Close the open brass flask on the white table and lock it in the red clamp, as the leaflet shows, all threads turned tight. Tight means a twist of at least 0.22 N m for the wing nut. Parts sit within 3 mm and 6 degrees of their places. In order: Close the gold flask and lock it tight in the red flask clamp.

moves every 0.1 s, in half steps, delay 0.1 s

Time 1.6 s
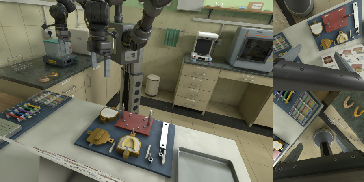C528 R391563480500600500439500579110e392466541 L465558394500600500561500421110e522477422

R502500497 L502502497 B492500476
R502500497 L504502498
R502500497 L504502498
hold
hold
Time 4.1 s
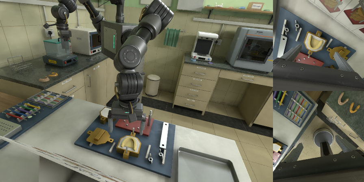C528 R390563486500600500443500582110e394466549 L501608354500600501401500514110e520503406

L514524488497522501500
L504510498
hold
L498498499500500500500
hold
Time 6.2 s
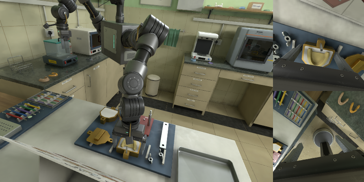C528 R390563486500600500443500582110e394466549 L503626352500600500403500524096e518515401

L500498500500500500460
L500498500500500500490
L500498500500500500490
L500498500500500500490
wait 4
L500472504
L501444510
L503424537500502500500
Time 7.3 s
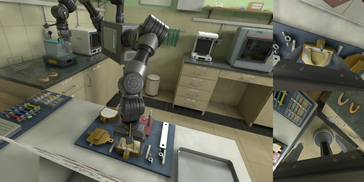C528 R390564486500600500443500582110e394466549 L503624352500600499403500524096e520511402

L508418568
L512420596500504500500e556416550
L513424609502506501500e555414559
L517428614503508499500
L515432610503506499500
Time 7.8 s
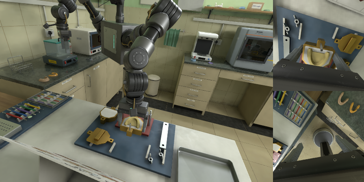C528 R390563486500600500443500582110e394466549 L505607369500600498404500526096e530495412

L512444592503504499500
L509458573503504499500
L506474548
L504486528
L502496513
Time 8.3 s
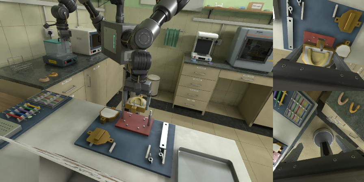C528 R390563486500600500443500582110e394466549 L509595390500600499405500530096e539482425

L500496504500500500500
hold
hold
hold
hold
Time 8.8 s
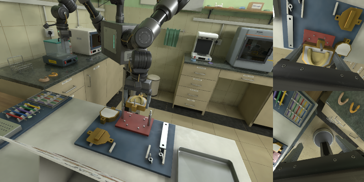C528 R390563486500600500443500582110e394466549 L509595391500600499405500530096e540481425

hold
L501520503
L500546504501500498500
L500570504
L500574500
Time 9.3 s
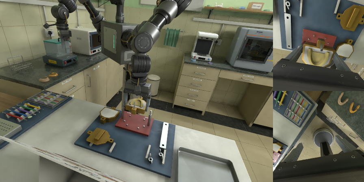C528 R390563486500600500443500582110e394466549 L509603391501600500405501531096e539487421

L500572500
L499562502
L500546504
L500534504e494530482
L499524502
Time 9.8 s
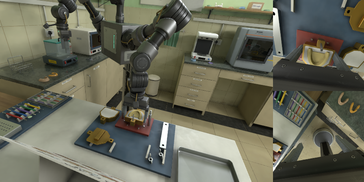C528 R390563486500600500443500582110e394466549 L509618391501600500405501530096e540498414

L499520502
L500514500
L499508502
L499502502
hold
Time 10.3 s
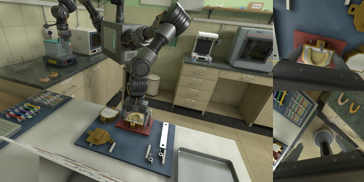C528 R390563486500600500443500582110e394466549 L509622391500600500405500531096e540503412

L501502503
hold
hold
L500496500
hold
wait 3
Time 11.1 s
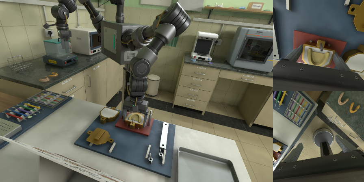C528 R390563486500600500443500582110e394466549 L509622391500600500405501530096e540503412

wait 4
L499498502500500500510
L499498502500500500508
hold
hold
L502488501
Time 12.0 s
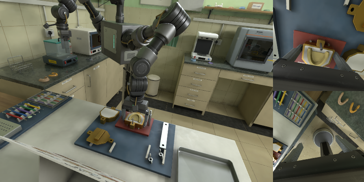C528 R390563486500600500443500582110e394466549 L508622391500600500405500531104e540502412

L502464501
L501430503
L501400503
L495392504
L488408509
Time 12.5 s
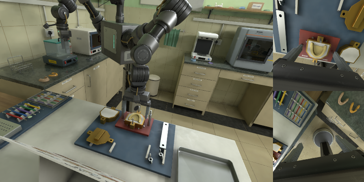C528 R390563486500600500443500582110e394466549 L509607391500600499405500531104e540492417

L466440521500502500500
L437470534500504500500e464472506
L412492549503506499500e446484488
L394498559503506499500e431488479
L393502561502506501500e425492478
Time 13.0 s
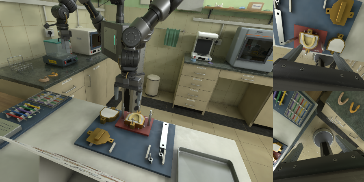C528 R390563486500600500443500582110e394466549 L495596399501600500406501533104e534481423

L400504561e422496478
L422524548501504503500e444524466
L449550530e459548456
L476570513e467558454
L493570503e473552463
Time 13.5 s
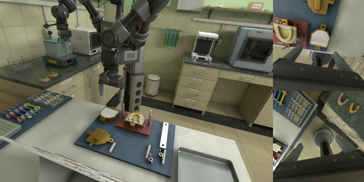C528 R390563487500600500443500582110e394466549 L475603411500600500407500536104e517484415

L497554501e484542472
L499534502
L499516502
hold
hold
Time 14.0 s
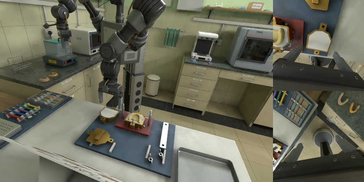C528 R390563486500600500443500582110e394466549 L475613411500600500407500536104e512493409

hold
hold
hold
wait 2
L500522500
L501542498499502497500
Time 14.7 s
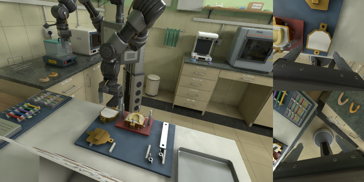C528 R390563486500600500443500582110e394466549 L475614411500600500407500536104e512494408

L501552498
L499544497
L500532500
L502520501
hold
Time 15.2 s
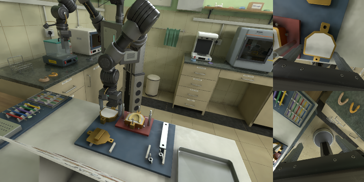C528 R390563486500600500443500582110e394466549 L475624411501600500407501537104e507501405

hold
L497500501
L499500502500500500460
L500500500500500500460
L500500500500500500460
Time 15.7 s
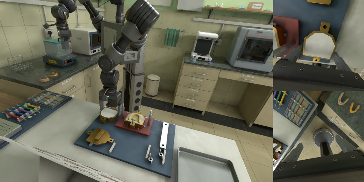C528 R390563486500600500443500582110e394466549 L475625411501600500407501537096e507502404

L500500500500500500490
L500500500500500500490
L500500500500500500490
hold
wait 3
L500468500
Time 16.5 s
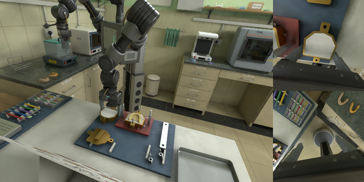C528 R390563486500600500443500582110e394466549 L475625411501600500407501537096e507502404

L500434500499496502500
L502394497499488502500
L510372499500476500500
L516374493498460499500
L521398489498444499500e547434557
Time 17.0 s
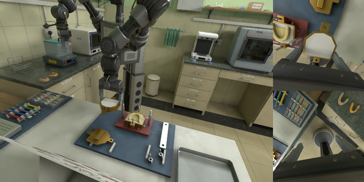C528 R390563486500600500443500582110e394466549 L476604410500600500403500526096e516490412

L528438482498426499500e542462539
L532470478500410500500e538486523
L540492477500398500500e538502511
L540496477500394500500e537506508
L541496478498392499500e535508507
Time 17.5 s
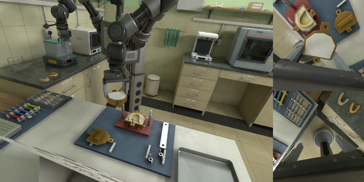C528 R390563486500600500443500582110e394466549 L484593405500600501411501455096e527481420

L540496480498392499500e535508507
L540496480498390499500e535508507
L540496477498392499500e533510508
L541496476498392499500e530510509
L541498478500390500500e530510509
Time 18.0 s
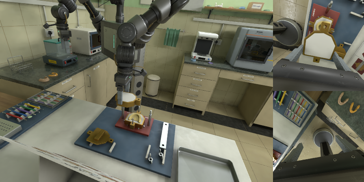C528 R390563486500600500443500582110e394466549 L495593399500600500494500400096e538485422

L540496477500390500500e528510508
L541496478499390497500e526510507
L541496478499392497500e525512508
L539498479501396498500e524512507
L532502482500410500500e520512505
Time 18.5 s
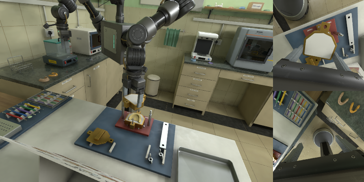C528 R390564486500600500443500582110e394466549 L505593393500600501577500436096e546488424

L526504488498430499500e516512500
L516506493499456497500e508510498
L509504496501474498500e504508498
Le501504498
L502498501
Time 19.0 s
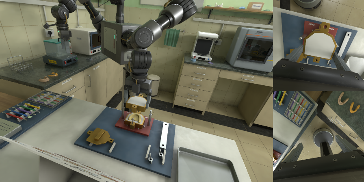C528 R390563486500600500443500582110e394466549 L509595391501600501595500469096e548490424

L499496502500500500500
hold
L499496502
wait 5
L500496504
hold
hold
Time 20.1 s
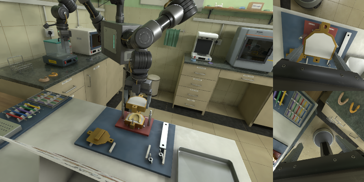C528 R390563486500600500443500582110e394466549 L509595391501600501595500470096e549490424

hold
L499518502
L497538501501500503500
L497546501
L498538499
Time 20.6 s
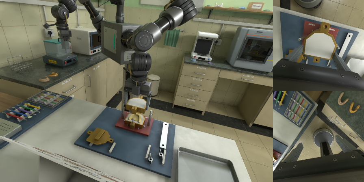C528 R390563486500600500443500582110e394466549 L509599391500600501595500470096e549493422

L501530503e494516487
L500524504
L501518503
L499518502
L499518502
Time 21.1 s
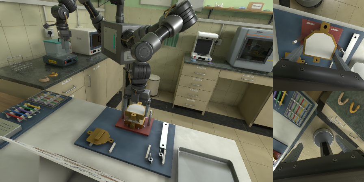C528 R390563486500600500443500582110e394466549 L509608391499600501595501470096e549500418

L499518502
L499518502
L499516502
L499514502
L501510503
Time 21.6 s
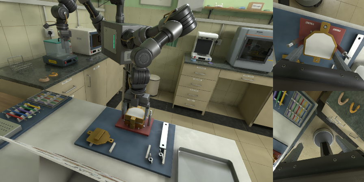C528 R390563486500600500443500582110e394466549 L509613391499600501595501470096e549503416

L501506503
hold
hold
hold
L500498500
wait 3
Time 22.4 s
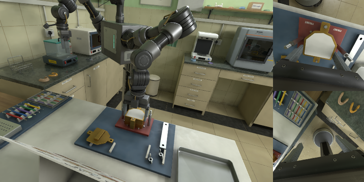C528 R390563486500600500443500582110e394466549 L509614391499600501595501470096e549504416

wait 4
L500500500500500500510
L500500500500500500508
hold
hold
L499494502
L499470502
L499444502500500500460
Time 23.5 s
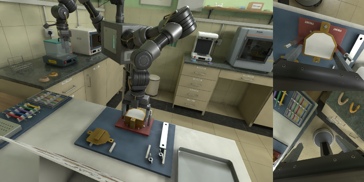C528 R390563486500600500443500582110e394466549 L509614391499600501595501470104e549504416

L497428501500506500460
L494432499500516500460
L485452491499538502467
L473478483496562502500
L462494477495586504500e470490488
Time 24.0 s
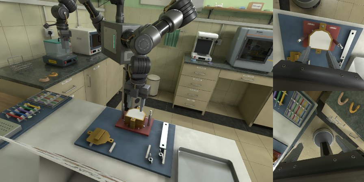C528 R390563487500600500443500582110e394466549 L506599390498600500589501454042e547494421

L456498473493600503500
L454496472492606502500
L453498474492606502500
L454502472490606501500e457492483
L456508473490604501500e455496482
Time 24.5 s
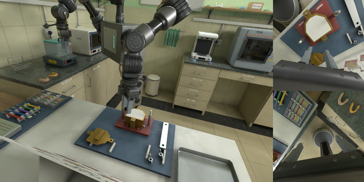C528 R390563486500600500443500582110e394466549 L497599384496600497531499405042e540492417

L455516470488606500500e453498481
L454522472488606500500e451504480
L456524473487604499500
L455524475487606499500
L456522473486606496500
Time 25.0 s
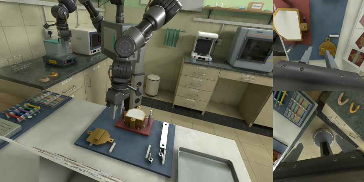C528 R390563486500600500443500582110e394466549 L484604376491599494437489423042e525493412

L454524472484606495500
L454524472484602495500
L456524473485598498500e445508487
L464522478488582497500
L473520486488562497500
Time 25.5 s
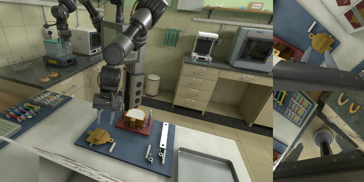C528 R390563486500600500443500582110e394466549 L474609370488599491401488494042e513494408

L484516492492540498500
L493514496496522500500
hold
L500504500
hold
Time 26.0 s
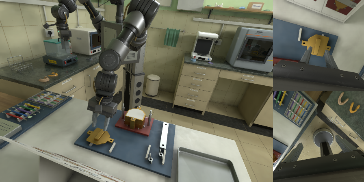C528 R390563486500600500443500582110e394466549 L470614368486598489404490528042e507497407

L500500500500500500500
L500498500
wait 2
L500504500
L502520501
L502540501501500498500
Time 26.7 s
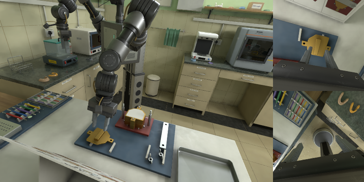C528 R390563486500600500443500582110e394466549 L470614368486598489404490528042e507498406

L500548500
L499544497
L499532497
L498520499
L499508502
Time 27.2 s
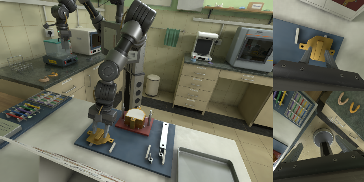C528 R390563486500600500443500582110e394466549 L470624367487599490404491528042e504505403

hold
hold
L500500500500500500460
L500500500500500500460
L500500500500500500460
L499498502500500500462
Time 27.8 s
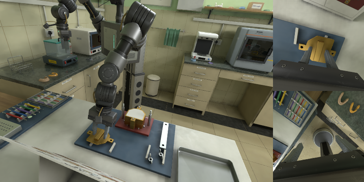C528 R390563486500600500443500582110e394466549 L470625367487599490404490528031e504505403

hold
hold
hold
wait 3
L502472501500498500500
L509444505502492501500
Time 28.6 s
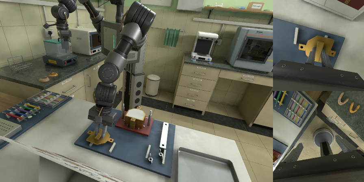C528 R390563486500600500443500582110e394466549 L470624367487599490404491527020e505504404

L527426521504470500500
L553422539509444501500
L576422556514420499500e578442541
L586426562516406500500e583444548
L592430565515400498500e582446554
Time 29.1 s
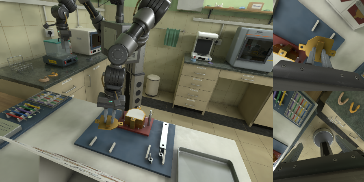C528 R390563486500600500443500582110e394466549 L483606377491599493403490477020e521490412

L593436566514398497500e581452559
L593452566513400494500e573464554
L592472565511402493500e562476547
L577490554509418494500e546486535
L556500539505438496500e532492524
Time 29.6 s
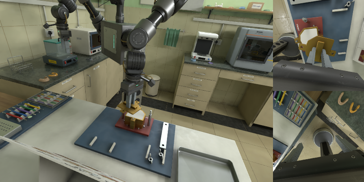C528 R390563486500600500443500582110e394466549 L504596391498600498447497415020e537483423

L535504524504462498500
L519502514504478498500
hold
L502498504
hold
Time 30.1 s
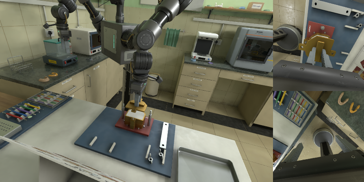C528 R390563486500600500443500582110e394466549 L510597395500600501469501405020e542482426

hold
hold
L501518503
L500538504499498502500
L501546503
L500540500
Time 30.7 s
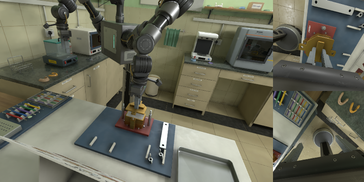C528 R390563486500600500443500582110e394466549 L510604396499600500470500405020e543487423

L500530500
L499522502
L498514503
L499510502
L500504500
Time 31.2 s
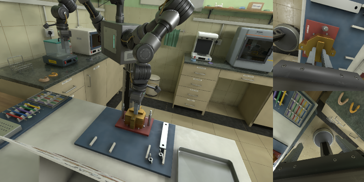C528 R390563486500600500443500582110e394466549 L510610396499600500470500405020e543492420

hold
hold
hold
L500498500500500500500
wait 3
L500500500500500500522
hold
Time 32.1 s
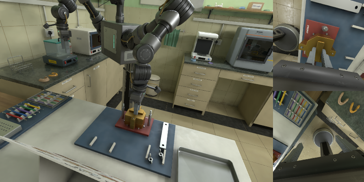C528 R390563486500600500443500582110e394466549 L510610395499600501470500405020e543492419

hold
hold
hold
hold
L502490501500502500500
L504470500498506499500
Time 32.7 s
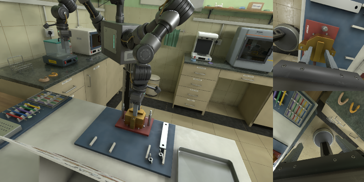C528 R390563486500600500443500582110e394466549 L510610395499600501470500405042e543492419

L516452493498520499503
L536446480500546500500
L559452465500572500500
L573470458500590500500
L579494455500598500500e502490508
